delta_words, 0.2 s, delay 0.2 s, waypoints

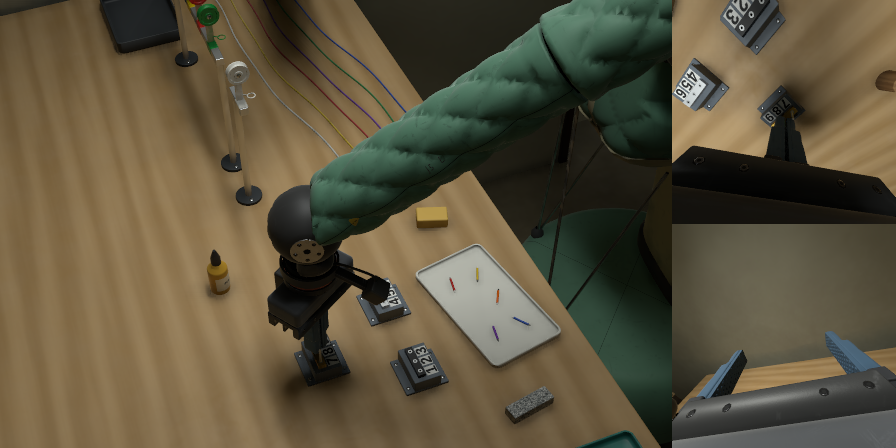R -244 735 1248, -83 7 -55, -54 14 83, 110. L -67 1062 833, -1 100 0, -60 0 -80, 2. Camera 1114, -3 72 70, 100 4 0

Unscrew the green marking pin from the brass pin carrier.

R away 1 tipaway 0 L up 4 tipaway 0 open 12
